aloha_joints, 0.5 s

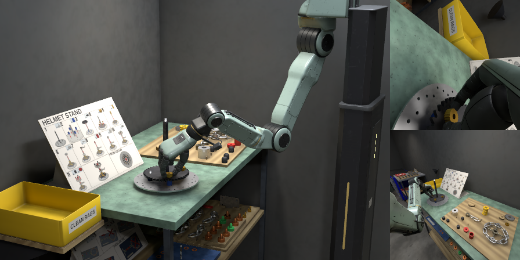R joints -67 25 95 -26 -82 -3, 416 547 64, 37 -20 -91, 54 84 4, 8, tips 19 36 148, 21 75 150, 8 52 81, -13 49 73. Torso joints 627. Camera -607 2163 763, 48 -84 -27, -87 -49 0
[-1.175, 0.431, 1.665, -0.456, -1.437, -0.059, 0.07, 0.019, 0.036, 0.148, 0.021, 0.075, 0.150, 0.008, 0.052, 0.081, -0.013, 0.049, 0.073, 0.627]

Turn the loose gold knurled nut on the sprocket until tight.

[-1.257, 0.680, 1.227, -0.803, -1.746, 0.639, 0.00, 0.020, 0.043, 0.146, 0.022, 0.066, 0.148, 0.008, 0.054, 0.076, -0.013, 0.051, 0.068, 0.627]
